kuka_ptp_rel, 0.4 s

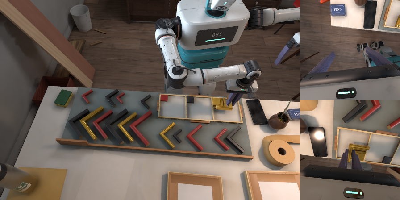R joints 90 4 -82 89 -90 98 -81, 410 49 79, 1 0 -100, -24 -97 0, 14. L joints 136 83 -100 124 116 -115 46, 291 365 212, 0 0 -100, 0 -100 0, 128. Torso joints 369. Base. Camera 871 -448 975, -52 8 -85, 16 99 -1

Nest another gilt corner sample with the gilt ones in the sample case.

R: PTP_REL {A1 -2.03, A2 0.44, A3 -1.80, A4 1.27, A5 -1.88, A6 -1.96, A7 0.65}
R: GRIP(10.2)
